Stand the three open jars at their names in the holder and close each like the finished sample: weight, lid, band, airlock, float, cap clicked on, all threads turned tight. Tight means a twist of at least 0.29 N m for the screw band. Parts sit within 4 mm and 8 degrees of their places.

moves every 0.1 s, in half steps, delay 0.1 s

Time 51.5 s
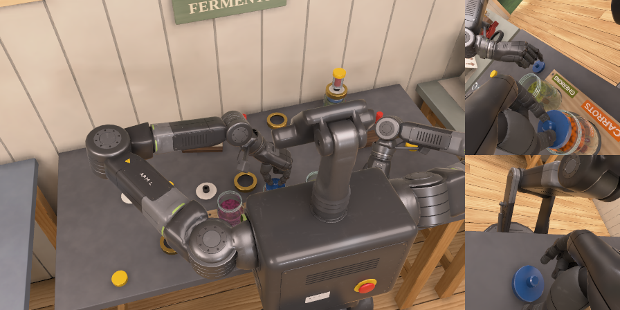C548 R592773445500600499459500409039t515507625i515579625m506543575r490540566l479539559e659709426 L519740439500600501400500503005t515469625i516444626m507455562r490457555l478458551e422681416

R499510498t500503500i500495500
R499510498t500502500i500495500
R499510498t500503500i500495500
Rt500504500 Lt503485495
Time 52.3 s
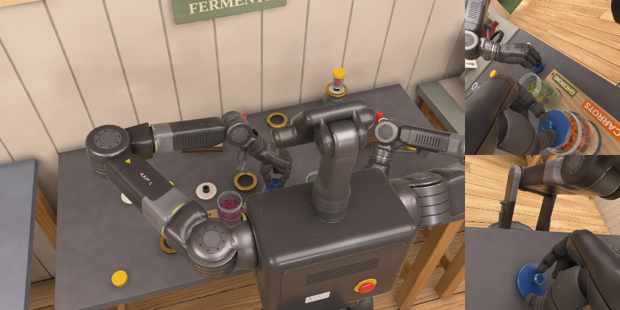C548 R592776444500600499459500409020t515519625i515565626m506543574r490540566l479539559e659710426 L519741439500600501400500503004t516469624i516444626m507455562r490457555l478458551e422681416

Rt500506500i501494500 L498510500
Rt500506500i501494500 L499510498
Rt500506500i501493500 L498510500
Rt500506500i501493500 L499510498
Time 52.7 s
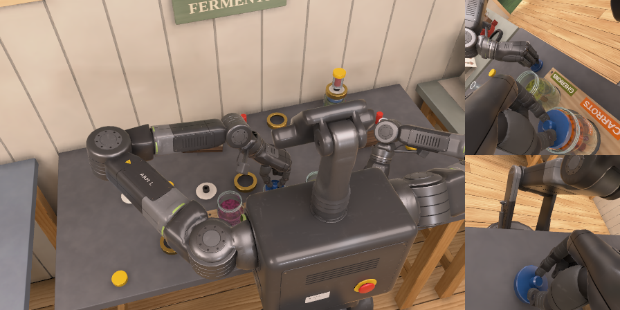C548 R592776444500600500459500409008t515527625i516557626m506543574r490540566l479539559e659710426 L518743439500600501400500503004t516469624i516444626m507455562r490457555l478458551e422682416

Rt500503500i500498499 L498510500
Rt500506498i501492497m500500499r500500499 L499510498
Rt501512496i502488495m500500497r500500497l500500498 L498510500
Rt502518495i503486494 L499512498
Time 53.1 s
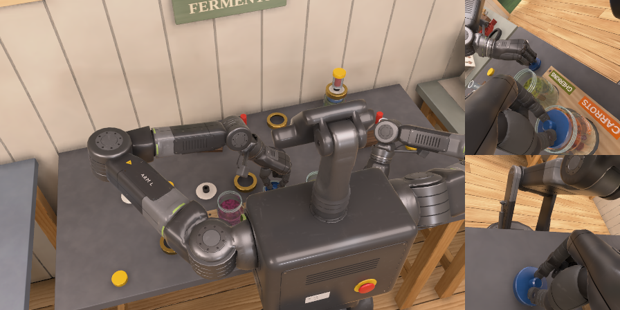C548 R592776444500600500459500409006t515527625i516554626m506543574r490540566l479539559e659710426 L518745439500600501400500503004t516469624i516444626m507455562r490457555l478458551e422683417

Rt502519495i502488495m500500497r500500497l501500497 L498512500
R498498500t502518495i501490495m500500497r500500497 L499510498
Ri500490495m500500497l501501498 L498510500
Ri501490495m500500497r500500497l500500498 L498510500
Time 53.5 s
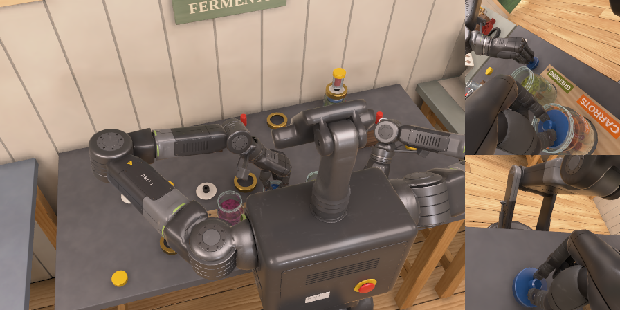C548 R592776445500600500459500409006t515526625i517551625m506544570r490540562l479539556e659710426 L518748439500600501400500503004t516469624i516444626m507455562r490457555l478458551e422685417

L498510500
Rm500500497r500501497l500500498 L499510498
L499510498
Rm500500497r500501497l500501498 L499512498
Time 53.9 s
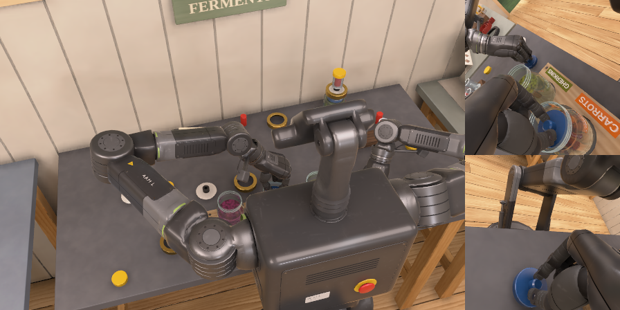C548 R592776445500600500459500409006t515526625i517551625m506544566r490541559l479540553e658710426 L518750439500600501400500503004t516469624i516444626m507455562r490457555l478458551e422686417

L498510500
hold
Rt503518495i502490496m500501498r500501499l500501499 L498500500t501486496
hold
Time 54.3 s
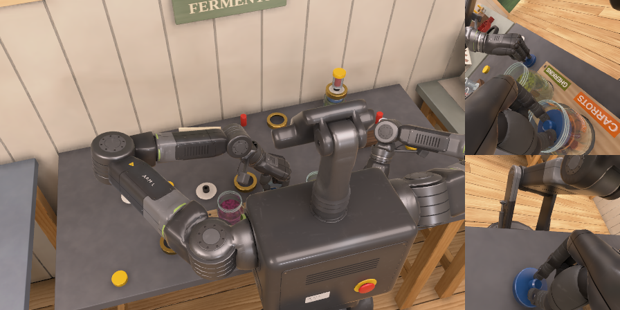C548 R592776445500600500459500409006t515526625i517551625m506544563r490542557l478541551e658710426 L518752439500600501400500503005t516469624i516444626m507455562r490457555l478458551e422687417

hold
Rt502513497i501493497 Lt501490497i502510497
Rt500504499i500498499 Lt500497499i500503499
Rt500499500i500501500m500500501 Lt500501500i500499500
Rt500499500i500502501 Lt500501500i500499500
Rt500499500i499503501 Lt500502500i500498500
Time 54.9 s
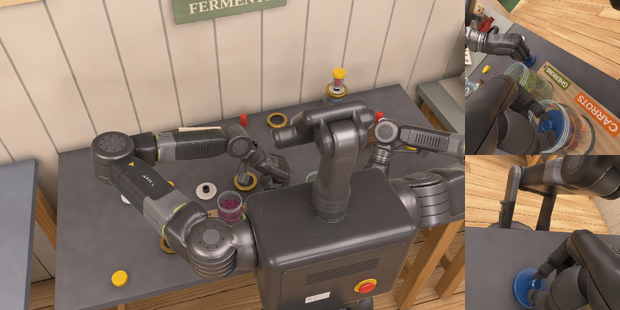C548 R592776445500600500459500409008t515524625i517551625m506545563r490542556l478541551e658710426 L518752439500600501400500503006t516470624i516443626m507455562r490457555l478458551e422687417

Rt500499500i499504501 Lt500503500i499498500
Rt500496500i498508501m500499502r500499502l500499501 Lt500504500i499497500
Rt500491499i498517500m500499505r500499504l500500503 L499500498499500498500i499496500
Rt500490499i498522500m500500506l500499503 Lt500505500e502496500
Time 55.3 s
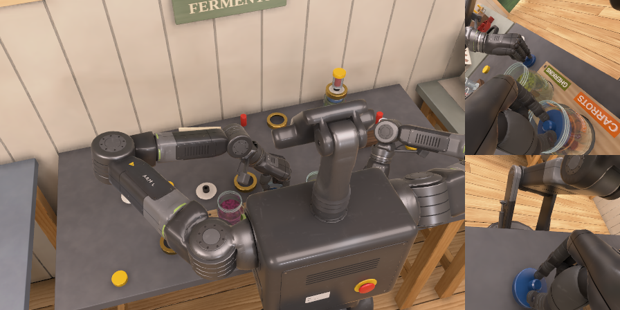C548 R592776445500600500459500409012t515522625i516554626m506544564r490542557l478541551e658710426 L518752439500600501400500503007t516470624i516442626m507455563r490457555l478458551e422687418

Rt500495499i499517499m500500503r500499506l501499506 Li499495500
Rt501500500i500506499m500500502 Lt501506500i499494500
Rt500504500m500500502r500500504l501499504 Lt501506501i499493501
Rt500505500r500500502 Lt501507501i499491502
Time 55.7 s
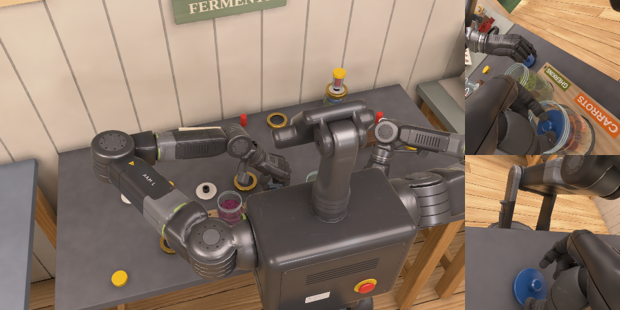C548 R592776445500600500459500409030t515515624i515574626m506544569r490540563l479540557e658710426 L519752439501600500400501503007t515471624i516443624m507455562r490457555l478458551e423686418

Rt500505500m500500502r500500502 Li498491502
Rt500504500m500500502l500500501 L498502500t501507501i498490502
Rm500500502 Li498490502
Rm500500502 L498496500t501508501i498489502
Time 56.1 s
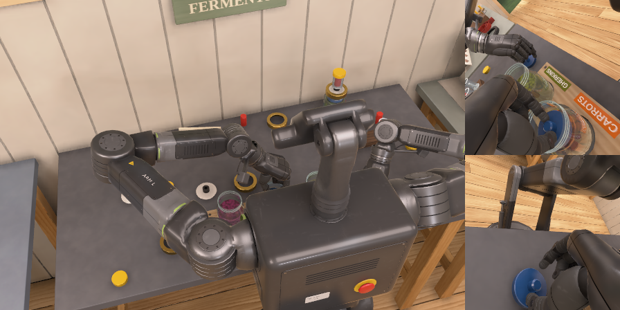C548 R592776445500600500459500409024t515520624i515573626m506544571r490540565l479539559e658710426 L518751439501600500400501503008t515471624i516443624m507455562r490457555l478458551e423686418

Rm500500502 L498478500
R498494500 L497456503500498500500t501509502i498489502
R500480500 L492442525500494500500
R500466502t500503500i500494499 L483446554500490500500t499500500i500496499m500502512r500503510l501503509
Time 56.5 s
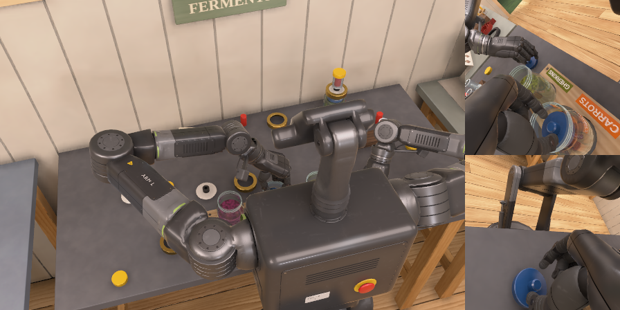C548 R592776445500600499459500409022t515521624i515573626m507543574r490540566l479539560e658710426 L518748439501600500400501502018t516477625i515433626m507455562r490457555l478458551e422685417

R502466507t500504500 L472474592500484500500t499495499i501500499e501498502
R503476511502498500500t500504500 L463504621500480500500i501502499e511510513
R503486511t500501500 L459528636500476500500t499496500m499500502r500500502l500500502e518522521
Rt500506499i501494499m500500499r500500499l500500499 L459536636500474500500m499499501r500500501e524530526
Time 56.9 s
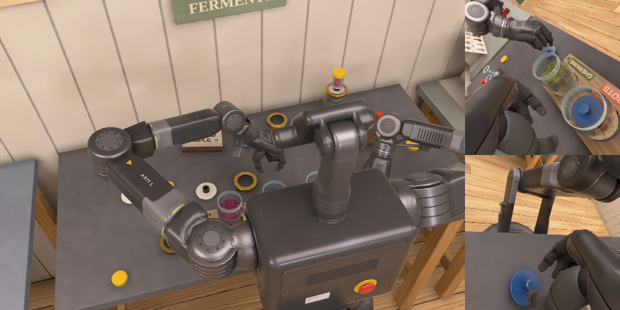C548 R593770446500600500459500409016t515525624i515568625m507543574r490540566l479539560e659708426 L514742455501600500400501493017t516476624i515431626m507457574r490460565l479461559e423684417

Rt500501500i500499500m499500500r499500500l500499500 L460542632500472500500e530534530
Rt501505499i501495499m500500499r500500499l500500499 L460544632502472500500e537534534
Rt500499501i500503501m500500501r500500501l500500501 L460548630502472500500e546536538
L461552626502472500500e552540539
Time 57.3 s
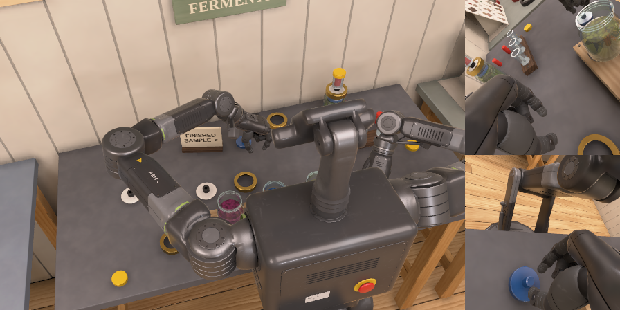C548 R593769447500600500460500408011t515528624i516565625m506543574r490540566l478539559e659708426 L506750481501600499403501475014t515474625i515432626m506457574r490460566l479461560e429690423

Ri499503501 L463554621502474500500e560544539
Rt500499500 L466556609501478502500e569546539
L473552588501482502500e566542532
L480550565502486500500e558538524
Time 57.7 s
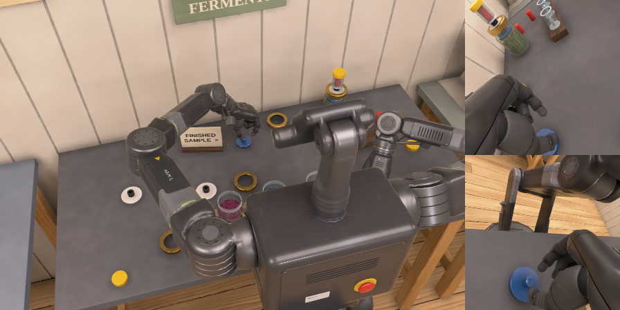C548 R593769447500600500460500408014t515527625i515567626m506543574r490540566l478539560e659708426 L499760505501600498409500459014t515474625i515432626m506456575r490460566l479461560e440698431

L488544540502490500500
L493534521
L496518507
L498506501502498500500
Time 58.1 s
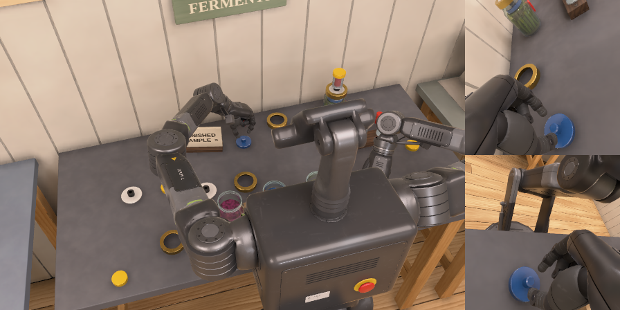C548 R593770447500600500460500408014t515526624i515567626m506543574r490540566l478539560e659708426 L496769514501600498412500453014t515474625i515432626m506456575r490460566l479461560e449705435

hold
hold
R499500498 L499500498
R499510498 L499510498502500500500
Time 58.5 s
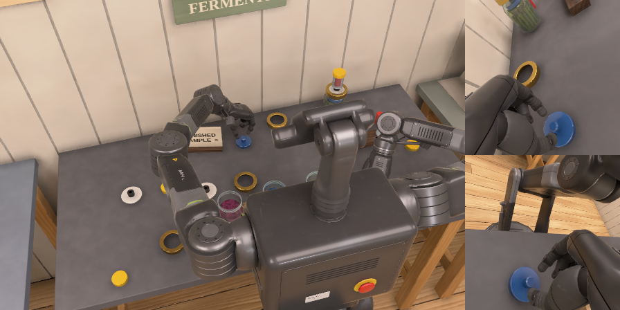C548 R593770447500600500460500408014t515526624i515567626m506543574r490540566l478539560e659708426 L496770515500600499412500452014t515474625i515432626m506456575r490460566l479461560e450705435

R499520498 L500520498t500496500i500503500
R500524498 L500524498502500500500t500494500i500505500
R500520498500502500500t500503500i500496500 L500522498i500506500
R500514498t500505500i500494500 Lt500494500i500506500
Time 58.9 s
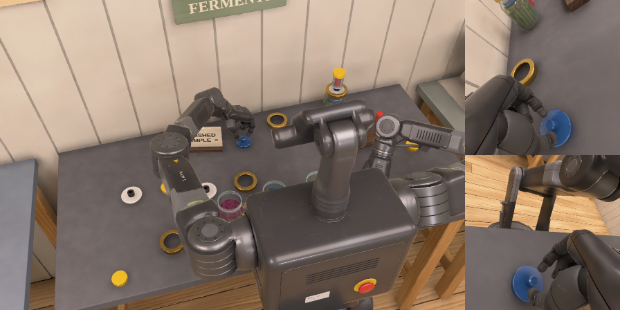C548 R593773447500600500460500408014t515526624i515567626m506543574r490540566l478539560e659709426 L496774515500600500412500452010t515471625i516434626m506456575r490460566l479461560e451707435

R499512498t500505500i500494500 L499504498t500494500i500506500
Rt500505500i501494500 Lt500499500i500506500
Rt500504500i501494500 Lt500496499i500504499
Rt500504500i501497500 Lt501490496i502509496m500500498r500500498l500499498
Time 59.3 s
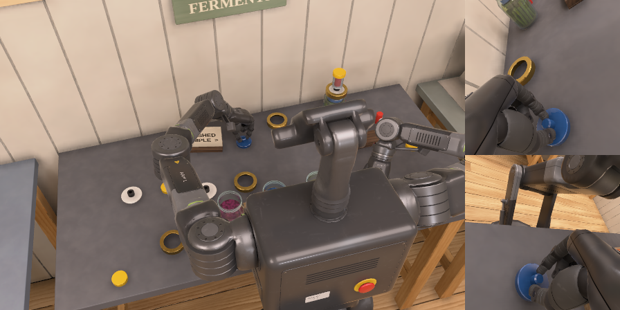C548 R593776447500600500459500409006t515532624i515561626m506543574r490540566l478539560e659710426 L496776515500600500412500452004t515467625i515439626m506456575r490460566l479461560e451709435

Rt500503499i501495498r500500499l501500499 Lt501484494i502513494m500500497r500500497l501500497
Rt501508497i502489496m500500497r500500497l501500497 Lt501484494i502514494l501500497
Rt501513495i502484494 Lt501485495i502514495m500500497r500500497l501500497
R499498498t501515495i502486495m500500497r500500497l501500497 Lm500500497r500500497
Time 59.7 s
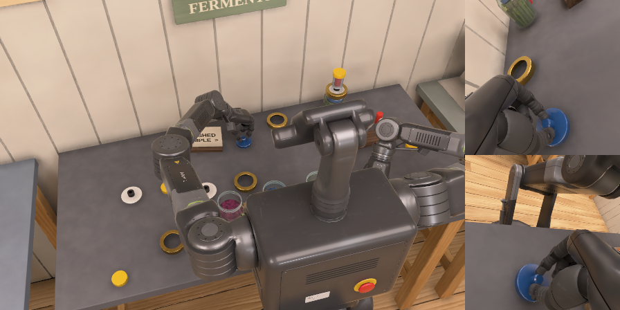C548 R593776447500600500459500409004t515532624i516559626m506543574r490540565l479539559e659710426 L496776515500600500412500452002t515465624i516440625m506456572r490460563l479461557e451709435

Ri502486495m500500497r500500497l501500497 Lm500500497l500500498
Rm500500497r500500497 Lm500500497r500500497l500500498
Rm500500497r500500497l500500498
R499494498m500500497r500500497l500500498 L499494498m500500497r500499497l500499498
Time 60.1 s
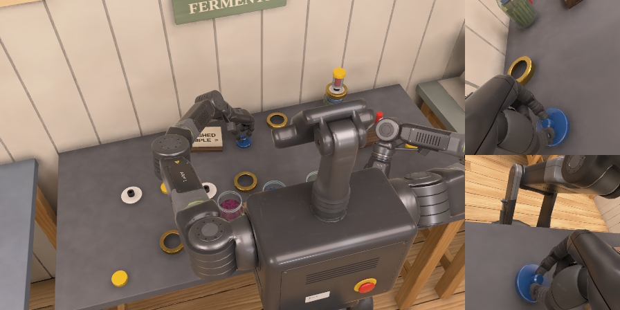C548 R593776447500600500459500409003t515533624i516558625m507544570r490540562l479539556e659710426 L496776515500600500412500452002t515465624i516440625m506456569r490460560l479461555e451709435

R499478498 L497476495500502500500
R496456499500502500500t502514496m500500497r500501497l500501498 L498454491500506500500m500500497l500499498
R492432498500504500500 L495432476500512500500m500500497r499499499
R488414497500508500500m500500497 L494422457500520500500e453452482
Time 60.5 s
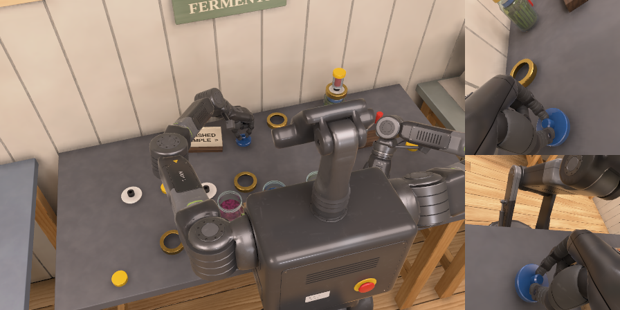C548 R593772447500600500459500409003t515533624i516558625m507544567r491540558l479540553e659709426 L496772515500600500412500453003t515465624i516440625m506456566r490459557l479460552e449707435

R474398498500510500500r499501499l500501499 L488416429500526500500m500499498r499499499l500499499e431448471
R455392497498512500500 L486418406500532500500e423450461
R433396496498514500500m500501499r499501499l500501499 L484428389498536500500e420460450
R415406496500516500500 L483434381499538498500t502485495r500499499e424466447
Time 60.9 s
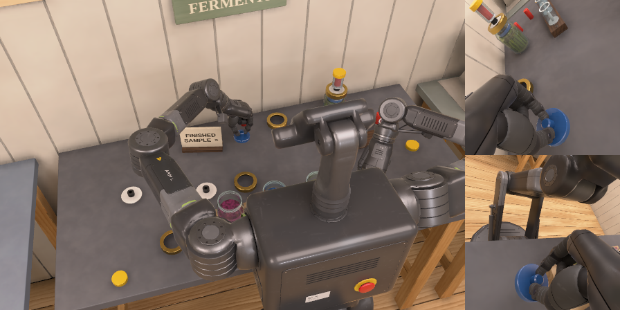C548 R588754447500600500453500412003t516533624i516558625m507544564r490541557l478541552e659705427 L495757503499600501405500468003t515465624i516440625m506455563r490458556l478459551e437697429

R400426496500516500500 L483446375499540498500e428476441
R390442496500516502500r500502499 L484452371498540500500e436480441
R388458496498514501500 L484456371498542500500e444482443
R392472497500512500500 L484460369498542500500e447484440
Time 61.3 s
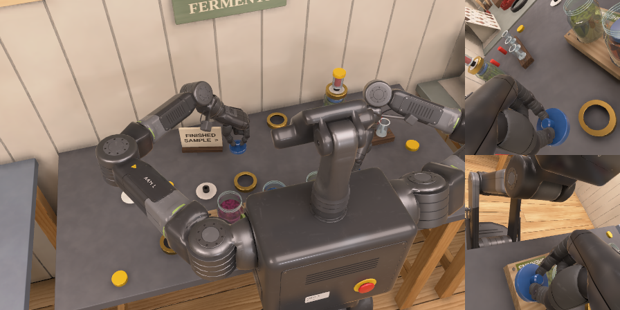C548 R570739446500600500444500417003t516533624i516558625m507545563r490542556l478541551e649707440 L492746480500600501400500493003t515465624i516440625m506454563r490457556l478459551e423692418

R406492496500510500500 L482464368498540500500e452488441
R425506496500508502500 L482466368498538500500e457488440
R453520497500506502500 L483474373498536500500
R478524497 L485480381498532500500
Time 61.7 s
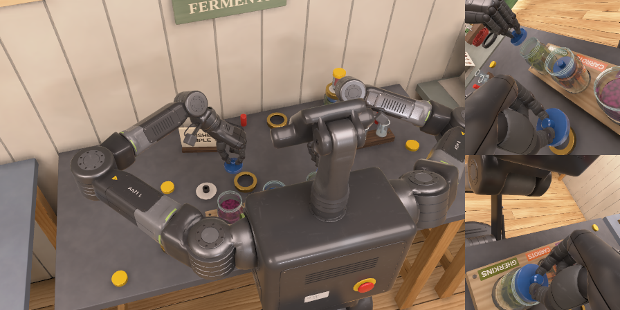C548 R552737446500600499439499421003t516533624i516558625m507545563r490543556l478541551e636709451 L488739455500600501402500520003t515465624i516440625m506454563r490457556l478459551e413689406

R494516499 L489492401498524500500
L493502418498520500500
L495514443498514500500
L496518466498510500500
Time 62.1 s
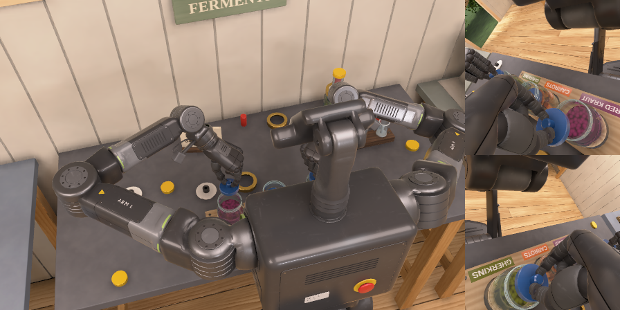C548 R549740446500600499438499422003t516533624i516558625m507545563r490543556l478541551e634712452 L486737435501600501407500537003t515465624i516440625m506454563r490457556l478459551e407689396

L497516485
hold
hold
R500498498
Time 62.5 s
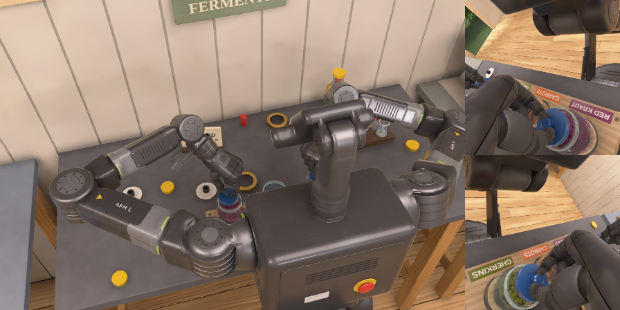C548 R549740446499600499438499422003t516533624i516558625m507545563r490543556l478541551e634711452 L485740431501600500409501541003t515465624i516440625m506454563r490457556l478459551e406691394

hold
hold
hold
L502498499
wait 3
R502500499 L502498499
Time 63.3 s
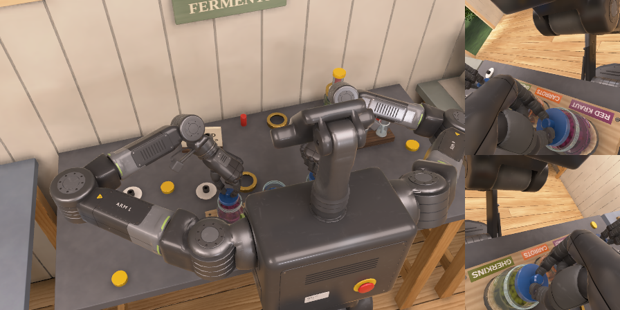C548 R549740446499600499438499422003t516533624i516558625m507545563r490543556l478541551e634712452 L486740431501600500409501541003t515465624i516440625m506454563r490457556l478459551e406691394

R502502499502500500500 L504502499e503494505
R502506500 L504506499
R502508500 L502508499
R502510499 L500510498
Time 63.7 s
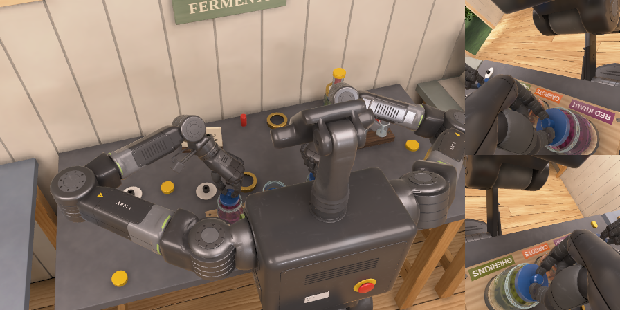C548 R549741446499600500438500422003t516533624i516558625m507545563r490543556l478541551e634712452 L486741431501600500409501541003t515465624i516440625m506454563r490457556l478459551e407690395

R500510498 L500510498
R500510498 L500510498
R500510498 L500510498
R500512498 L500510498
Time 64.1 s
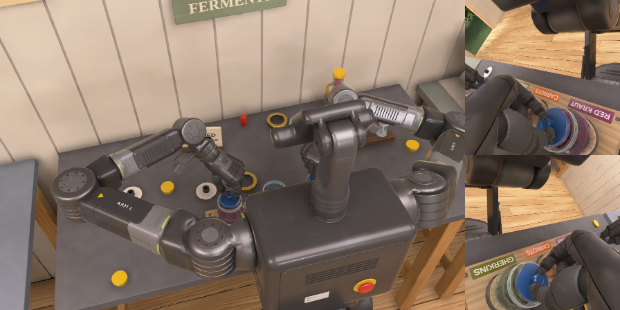C548 R549744446499600500438499422003t516533624i516558625m507545563r490543556l478541551e634713451 L486744431501600500409501541003t515465624i516440625m506454563r490457556l478459551e407691395

R500512498 L500510498
R500510498 L500510498
R500510498 L500512498
R500510498 L500510500
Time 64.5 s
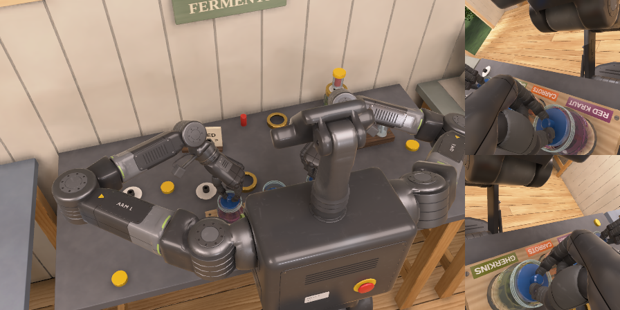C548 R549746446499600500438499422003t516533624i516558625m507545563r490543556l478541551e634714451 L486746431501600500409501541003t515465624i516440625m506454563r490457556l478459551e407692395

R502510500 L500510500
R502510500 L500510498
R500510498 L500510498
R500510498 L500510498
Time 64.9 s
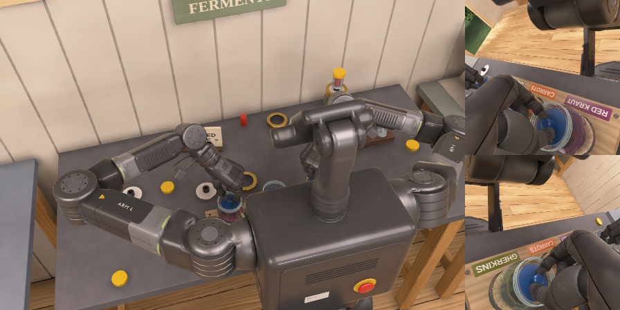C548 R549749446499600500438499422003t516533624i516558625m507545563r490543556l478541551e635715450 L486749431501600500409501541003t515465624i516440625m506454563r490457556l478459551e407694395

R500510498 L500510498
R500512498 L500510498
R500512498 L500510498
R500508498 L500508500
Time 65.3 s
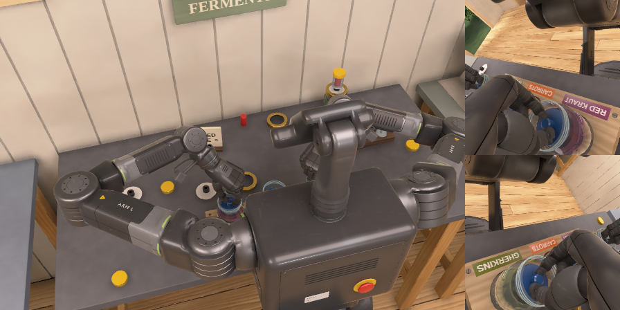C548 R549751446499600500438499422003t516533624i516558625m507545563r490543556l478541551e635716450 L486751431501600500409501541003t515465624i516440625m506454563r490457556l478459551e407695395

hold
hold
hold
Lt503486495
hold
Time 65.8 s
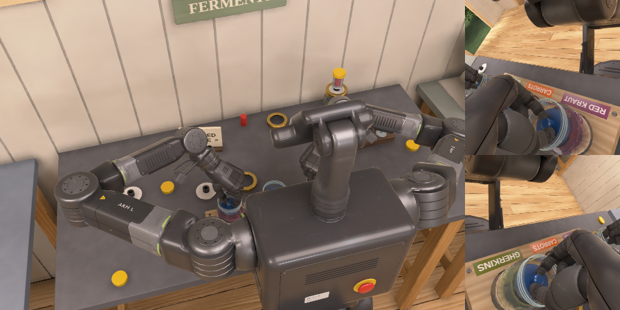C548 R549752446499600500438499422003t516533624i516558625m507545563r490543556l478541551e635717450 L486752431501600500409501541003t515465624i516440625m506454563r490457556l478459551e407695395

R502500500
hold
hold
Rt501511497i501490497 Lt501489497i502511497
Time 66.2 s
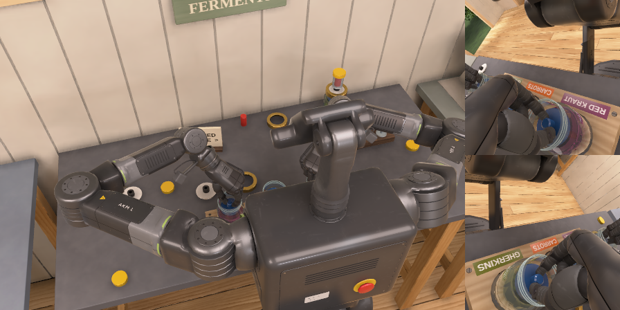C548 R549752446499600500438499422003t516533624i516558625m507545563r490543556l478541551e635717450 L486752431501600500409501541003t516465624i516440625m506454563r490457556l478459551e407695395

Rt500504499i500496499 Lt500496499i500504499
Rt500499500i500501500 Lt500501500i500499500
Rt500498500 Lt500501500
Rt500497500i500501500 Lt500502500i500498500
Ri500502500
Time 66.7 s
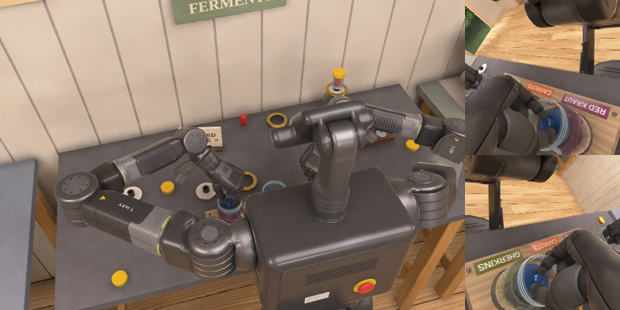C548 R549752446499600500438500422005t515533624i516560626m507545563r490543556l478541551e635717450 L486752431501600500409501541005t516467624i515439625m506454563r490457556l478459551e407695395

Rt500496500
Lt500503500
Rt501495500i500503499 Li499497500
R502500499t500494501
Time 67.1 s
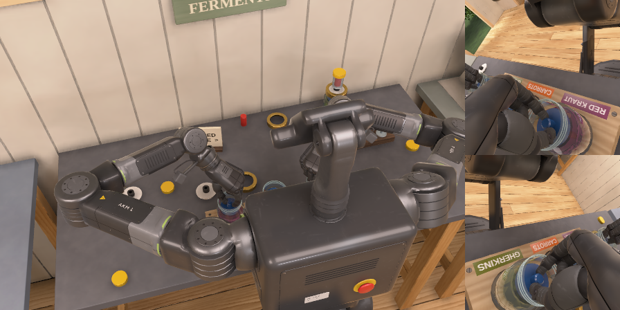C548 R549752446499600500438500422004t516533624i516560626m507545563r490543556l478541551e635717450 L486752431501600500409500541005t516467624i516439625m506454563r490457556l478459551e407695395

Rt500493501 Lt500504500
Ri499505501 Li499496500
Rt501493501
Rt501493501i499506502 Lt500505501
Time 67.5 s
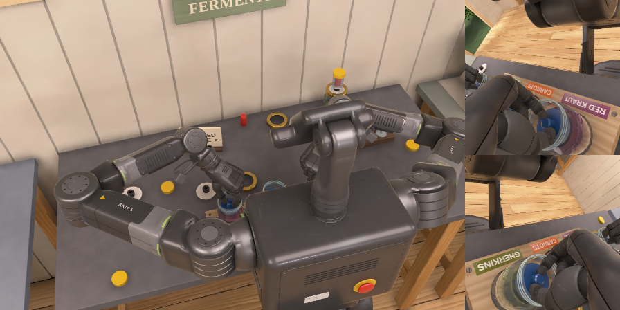C548 R549752446499600500438500422005t515532624i516560624m507545563r490543556l478541551e635716450 L486752431501600500409500541005t516467623i516439625m506454563r490457556l478459551e407695395

R502500499t501492501 L502498499
R502482499e503486505 L502482499i499495501
R504462499t501492501i499506501 L502462499e497478497
R521444499 L500436502500498500500i499495501
